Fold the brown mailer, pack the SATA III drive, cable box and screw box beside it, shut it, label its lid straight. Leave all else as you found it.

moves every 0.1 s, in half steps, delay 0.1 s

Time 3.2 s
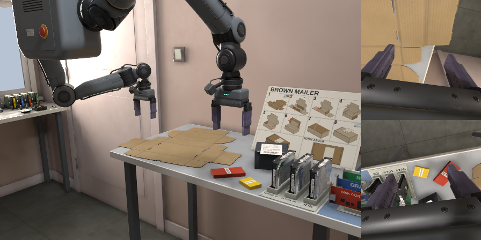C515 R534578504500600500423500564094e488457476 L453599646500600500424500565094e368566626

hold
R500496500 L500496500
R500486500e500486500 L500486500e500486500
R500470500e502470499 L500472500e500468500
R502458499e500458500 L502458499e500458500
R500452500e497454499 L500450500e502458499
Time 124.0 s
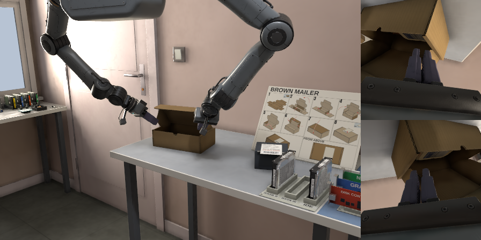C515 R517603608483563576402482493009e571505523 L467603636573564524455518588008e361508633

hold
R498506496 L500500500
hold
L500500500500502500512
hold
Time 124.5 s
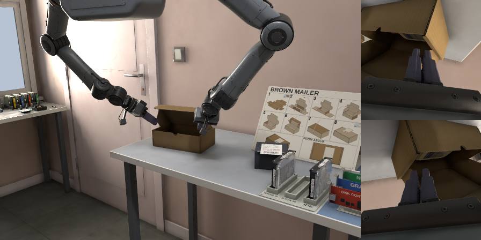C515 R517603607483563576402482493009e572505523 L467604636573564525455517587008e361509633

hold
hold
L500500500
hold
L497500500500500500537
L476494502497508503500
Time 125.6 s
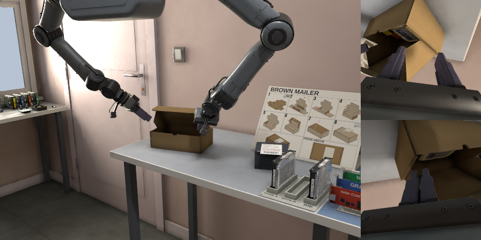C515 R516604607481564574402481492008e572505523 L457598637570570515467512594057e353498637

L499448504507530518500
L503448506507530518500
L516454498507528518500e519468532
L530462492507528518500
L541474486507530518500
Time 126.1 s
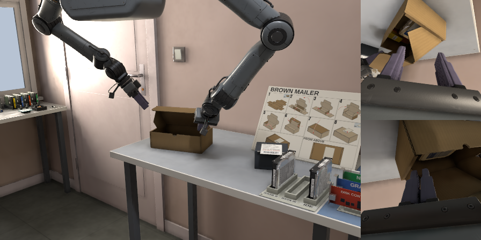C515 R516604607481564574402481492008e572505523 L458583637558582502496500600057e354485646

L545484482506530520500
L549490480506528520500
L551490482507528518500
L549490480507528518500
L546490481509528520500
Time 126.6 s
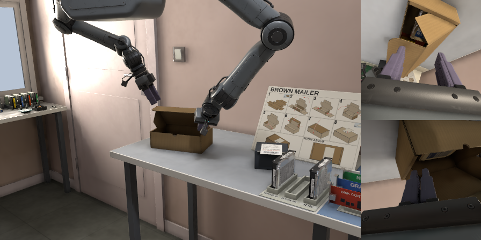C515 R517604607481564574402481492008e572505523 L471578632542591494525495597057e376487655

L546490481509528520500
L548492482507528518500e608488517
L546510481505524515500
L543536481503516511500
L532544489507508513500
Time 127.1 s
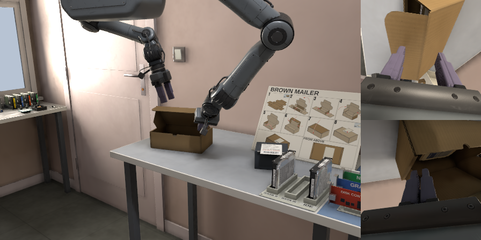C515 R517604607481564574402481492008e572505523 L483577628526596492547495588057e399486658

L518536504510502518500
L509518511509498514500
hold
L500502503501500501500
hold
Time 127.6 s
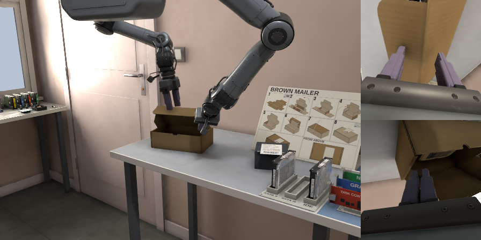C515 R517604607482564574402481493008e572505523 L488585627515599497550495586057e414489655

hold
L501494499501496499500
L501486493500492497500
L498488473500490497500
R499502499500498500524 L492496454499486499500
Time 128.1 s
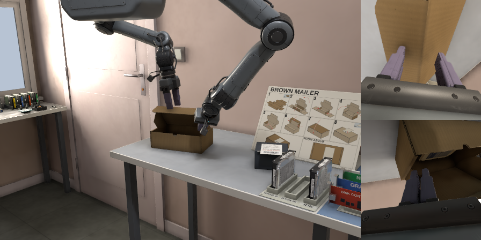C515 R517604607482564574402481492008e572505523 L488583627515599498548495588057e414489656

L496506463
L503514491501496501500
R500500503 L506516508
R503498503 L504514510
R521492481 L503510508
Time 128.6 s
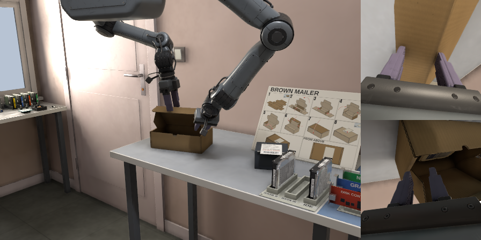C515 R516604607481564574402481492032e572505523 L488585621515599499542494591057e415491654

R547484456500498500500
R560484475501490493500 L501504501
R557486527504478487500
R545488568505472483500e515474542
R540492580504470482500e510480556 L499502504
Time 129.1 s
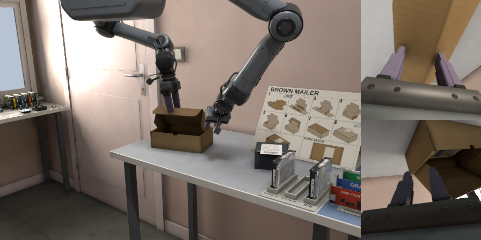C515 R528601604478564573402486483032e577497519 L488586622515599499542494591057e415492654

R532496580504470482500e504486559
R530496579505470483538e499490559
R525496581505470483500e493492565 L500502503
R518498586504472482500e487494571
R498502584504472482500e479500577 L500504503
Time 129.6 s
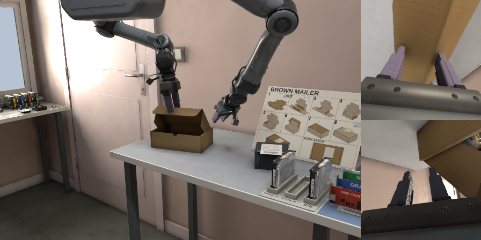C515 R537599627469565569411504455038e577494536 L488586622515599499542494591057e415492654

R476506580504470482500
R458510573504470482500
R445512569507472481500
R439514561507472481500
R436516558504472482500 L499504501
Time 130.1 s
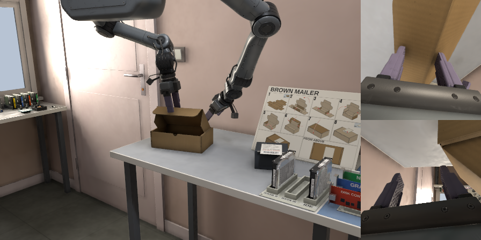C515 R530601648462568562429521433070e568496557 L488586623515599499542494591057e415492654

R436520555504472482500e437508572
R432526548504470482500 L500504503
R427534538505472483500
R426542526503478486500
R445530514501486490500
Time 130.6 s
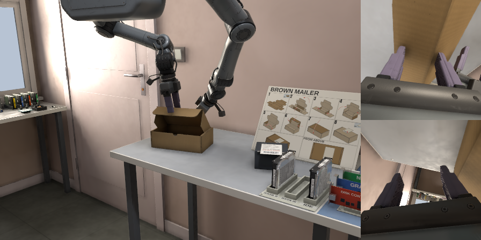C515 R509609663457573553458536417070e544502577 L488587623515599499542494591057e415492653

hold
hold
hold
hold
R494504500 L500502503499502501500
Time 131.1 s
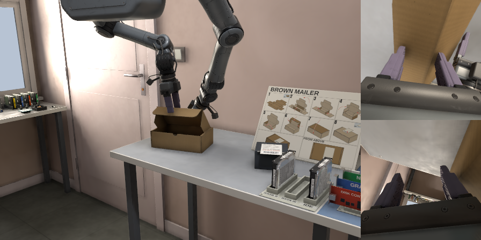C515 R504612664457574552462537415070e542503578 L488587623515599499542494591057e415492653

R490508499500502500500 L499506507500502500500
L500516508506500500500
L502526507510500501500
L506532508513500498500
L504534510514500497500e514508491
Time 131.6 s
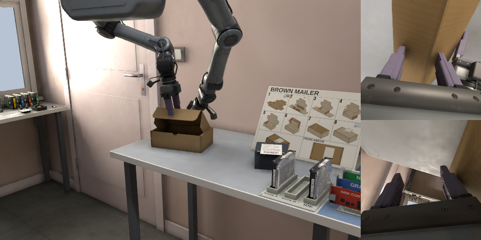C515 R503612665458574552461537416070e540503578 L488590625515599504543490590057e416493653

L503534508521500495500
L504532510530498492500
L502532504531498494500
L500526503527498495500
L500516503
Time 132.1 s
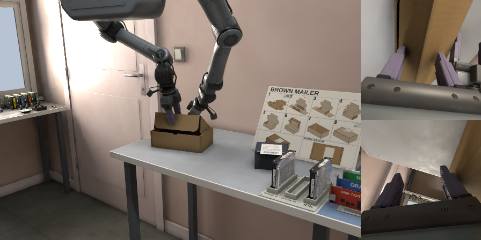C515 R503613665458574552461537416070e540503578 L489599626519595526541469586057e420497649

L502506504506500497500
L502502504
hold
hold
R498502496 L502504507503500500500
L503508508507498498500
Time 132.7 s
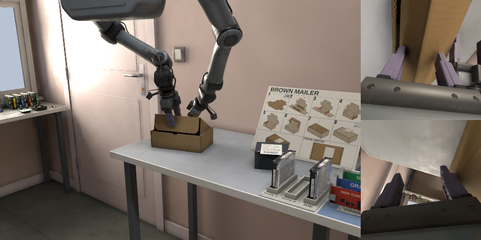C515 R503612665458574552461537416070e540503578 L489600626520593529540465585057e421499648

L502514507510498498500
L499518501513498498500
L499522499517498500500
L499522499517498500500
hold
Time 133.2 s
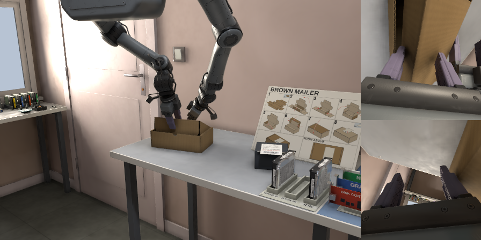C515 R503613665458574552461538416070e540503578 L489604626519590540538456581057e424503643

hold
hold
L499502504489500506500
L497504503475500512508
L496504502469500515500e497490509
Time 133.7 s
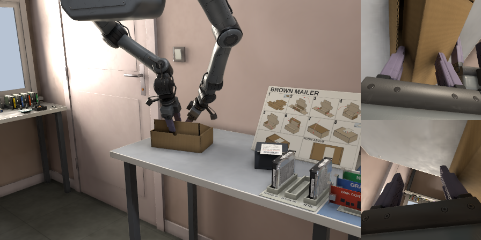C515 R503612665458574552461538416070e540503578 L489605626518591538539458582057e424503643

R501498493500500500462 L496508499468500516500
R524472487 L496510496468498516500
R551442482 L494510492468498516500
R566432472500500497500e591432480 L497512492466500515500
R558444453501500493500 L498514493471500513500
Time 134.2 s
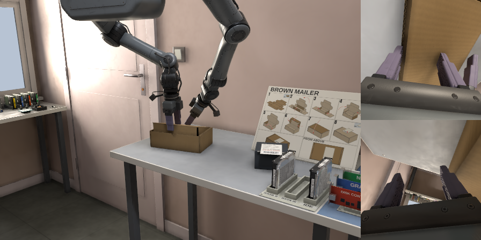C515 R510604662459574553461538416056e555494575 L487607625502600506542493590065e425502644

R547464431503502491500e578462444 L498514496476500510500
R538478417503502491500e569478431 L498514496485500507500
R533488410504502490500 L500514497492500503500
R532492412504502490500e551492424 L500512497
R529494409503502489500e545494421 L500508497
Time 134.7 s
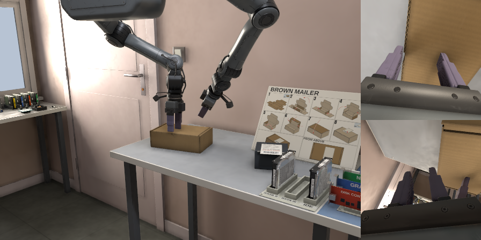C515 R522596641467576556463544418032e574487556 L487610624496599490542510590065e428503641

R529494409503502489500 L499502501
R530496407503502491500e533496416 L493478516503500497500
R533496410504502490500e528496413 L484454534507500493465
R532496414504504490500e522490419 L474460559508500491500
R535496414504504490500e516492411 L468480577508500491500
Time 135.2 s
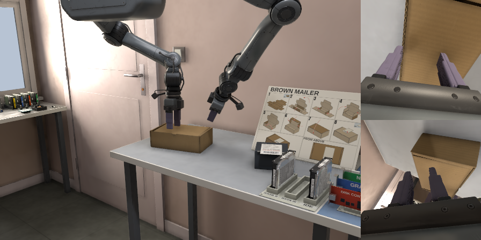C515 R530595617475578558466549420032e581485538 L486605627499600493542506590065e424500646

R538498411503502489500e514490411 L465492583508500491500
R540498411503502489500 L466496576507500493500
R540498414504502490500 L480496547504500496500
R542498413504502490500e499482417
R540498411503502489500
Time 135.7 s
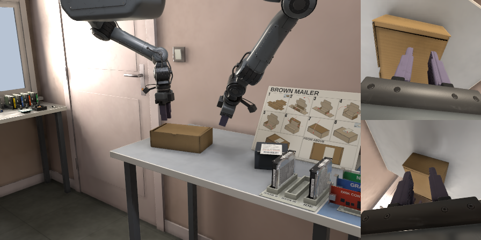C515 R541593591486578561470556423032e585480510 L477602647506600500543498590030e410495653

R540498411503504489500
R540496414504504490500
R542498413504502490500
R542498413504502490500
R542498413503502489500
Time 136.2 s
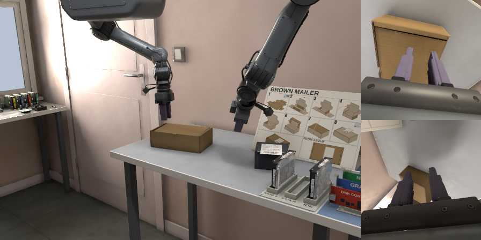C515 R552593568495577564474560425032e583474496 L478602646506600500543498590030e410495653

R540500414503502489500
R545506418504504490500e488488463
R552522428504504490500
R557542444503502489500
R557560475503502491500
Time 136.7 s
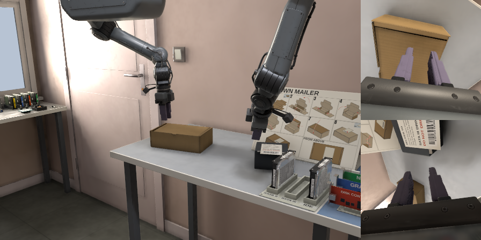C515 R565594545504575566478565427032e580471486 L478602646505600500543498590030e410495653

R552568495501502493500
R533544503
hold
hold
hold
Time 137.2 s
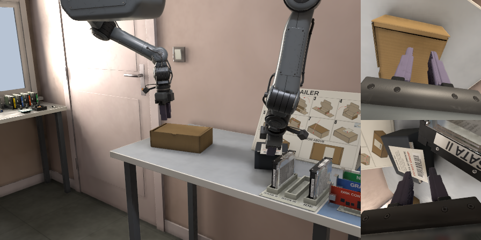C515 R575606542509574567481567428032e579481491 L478602646505600500543498590030e410495653

R505514513
R509524525
R509518534
R511504532
R509492522
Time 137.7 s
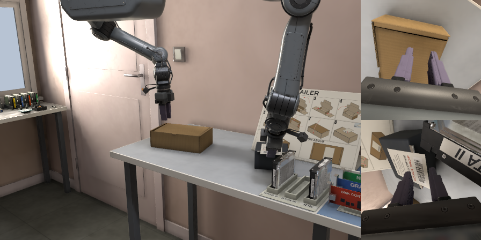C515 R577610547508574566481566428032e579484494 L477602646505600500543498590030e410495653

R508484521
R506488517503500500468
hold
hold
hold
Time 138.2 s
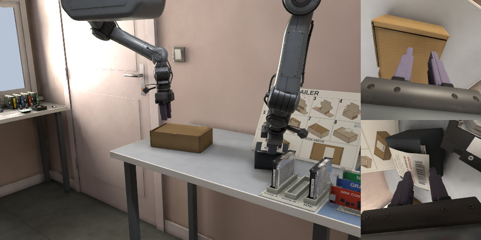C515 R578608550508574567481567428032e580483494 L478602647505600500543498590030e410495653

hold
hold
hold
hold
hold
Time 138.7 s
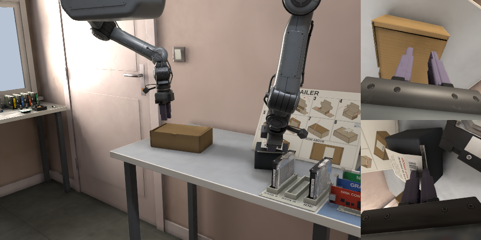C515 R578608550508574567481567428009e580483494 L478602646505600500543498590030e410495653

hold
hold
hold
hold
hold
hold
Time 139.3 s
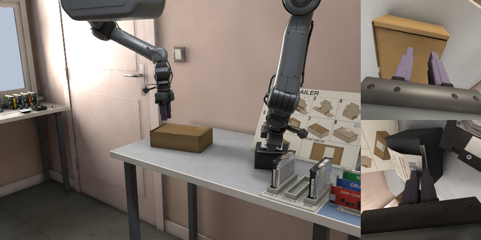C515 R578608550508574567481567428009e580483494 L478602646505600500543498590030e410495653

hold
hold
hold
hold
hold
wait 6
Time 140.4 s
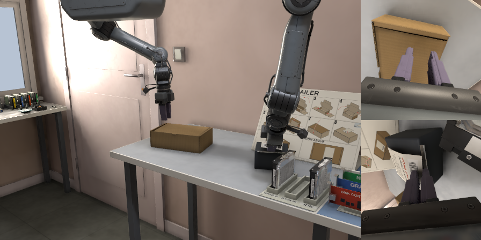C515 R578608550508574567481567428008e580483494 L478602646505600500543498590030e410495653

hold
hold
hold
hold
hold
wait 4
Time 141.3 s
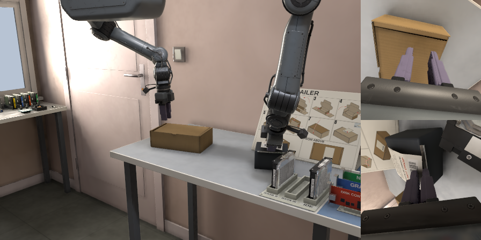C515 R578608550508574567481567428008e580483494 L478602646505600500543498590030e410495653

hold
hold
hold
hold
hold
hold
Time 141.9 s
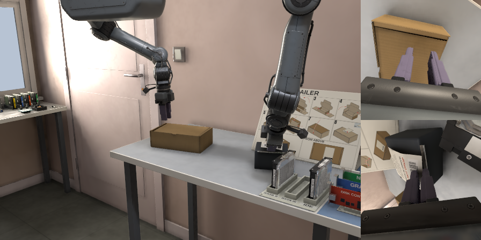C515 R578608550508574567481567428008e580483494 L478602646505600500543498590030e410495653

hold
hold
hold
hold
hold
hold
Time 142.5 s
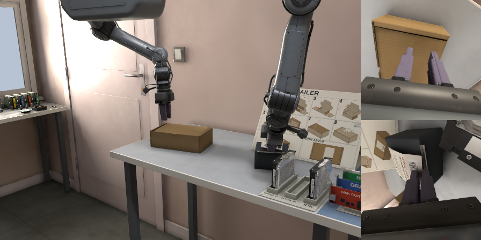C515 R578608550508574567481567428008e580483494 L478602646505600500543498590030e410495653

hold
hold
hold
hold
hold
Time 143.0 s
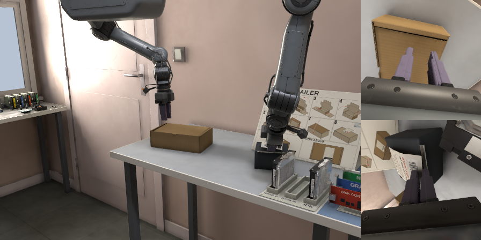C515 R578608550508574567481567428008e580483494 L478602646505600500543498590030e410495653

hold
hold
R502458504
R502418510
R499404510
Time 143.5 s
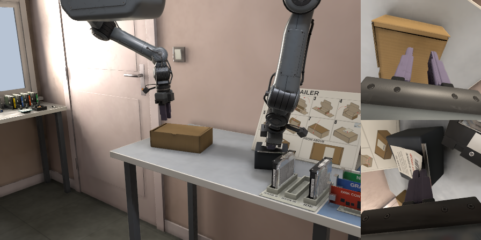C515 R577605550508574567481567428001e580479492 L477602647505600500543498590030e410495653

R486408514
R472422526500502500500
R463438542
R449466556501502501500
R442488569501504501500
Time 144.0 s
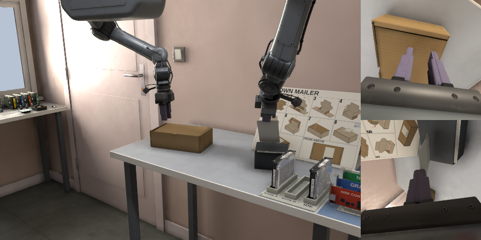C515 R572582556509574566481567428000e580462482 L478602646505600500543498590030e410495653

R437500572500504500500 L499500501
R437500572500504500500e511546546
R438500571500504500500e511548558
R439500572500506500500e507552559
R438500571500506500500
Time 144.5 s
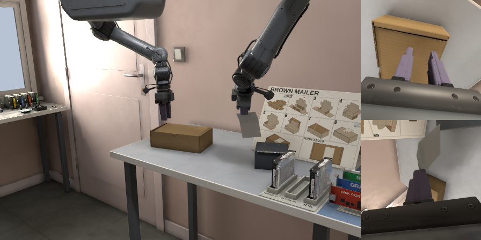C515 R554580578512574566477567429000e583475496 L478602647505600500543498590030e410495653

R437500569500504500500
R438500571500504500500
R439500572500504500500
R439500572500504500500
R438500571500506500500e481550575
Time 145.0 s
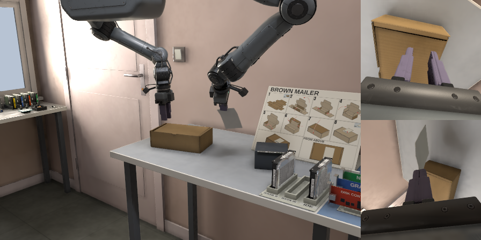C515 R537580598515574565474567430000e580491513 L478602647505600500543498590030e410495653

R438500571500506500500e475548578
R438500571500504500500e471546574
R438500571500504500500e465544569
R438498571500504500500e459542566
R438498571500504500500
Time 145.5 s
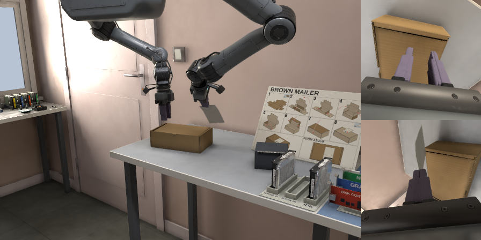C515 R519580618518574565471567432000e571503534 L478602647505600500543498590030e410495653

R437502569500506500500
R432512560
R430520547
R458516526
R487506507
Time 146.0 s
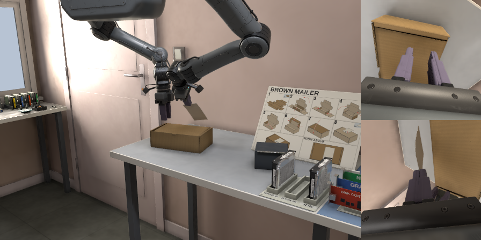C515 R502583634520574564469567433000e559513547 L477602647505600500543498590030e410495653

hold
hold
R493504496504492510500
R487510493507484518500
R488514489510480521500
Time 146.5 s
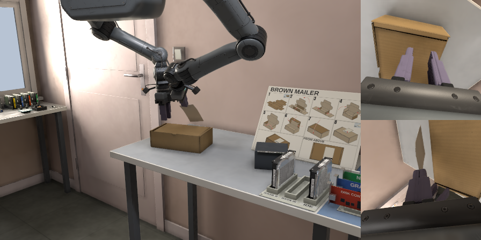C515 R500584634517574566468567433000e558513547 L477602647505600500543498590030e410495653

R486514489510480518500
R484520479506486511500
R485528472
R485534469
R487536473e487512499 L506502497
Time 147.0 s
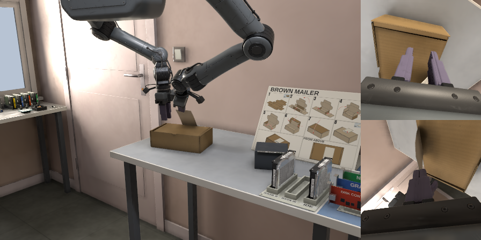C515 R496590629498570571469567433000e560514539 L478602647505600500543498590030e410495653

R490538476e487512502 L531506485
R491540480 L555510472
R494542480 L567512465
R493540485 L569512466500502500500
R496532490 L567512467e569506466
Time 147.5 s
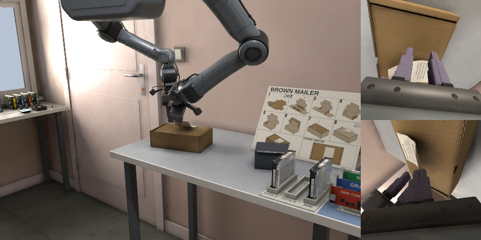C515 R493600623498570571469567433000e557517539 L488604641506600500543498590030e420498649

R497520494 L561512467e563504466
R498510496 L539506479
hold
hold
R500504500
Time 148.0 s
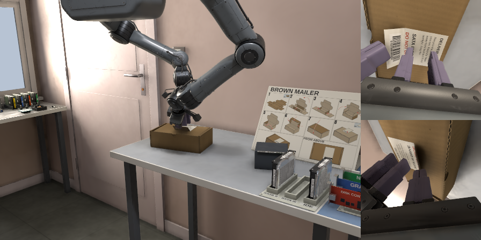C515 R493605622498570572469568433000e554519539 L500607635505600500543498590030e433499642

L500502500
L500514503
R500504500499500501528 L502526504
L503526503
L501518501
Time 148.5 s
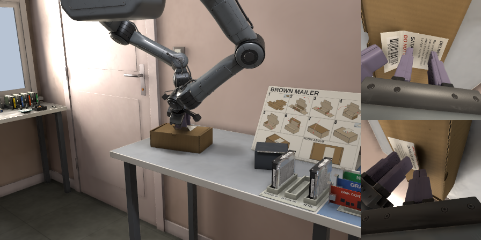C515 R493605622498570572469568433000e554519539 L501610636505600500543498590030e435501639

hold
L499510499
L497510497
R496498493499500501500
R490494482
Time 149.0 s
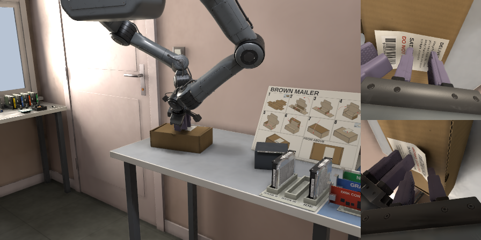C515 R493605622498570571469567433028e554519539 L501611636505600500543497590030e435501639

R489492473
R486490459
R488488449 L497508497
R502486446e515492478 L497494497
R516484449e523486475 L497478497
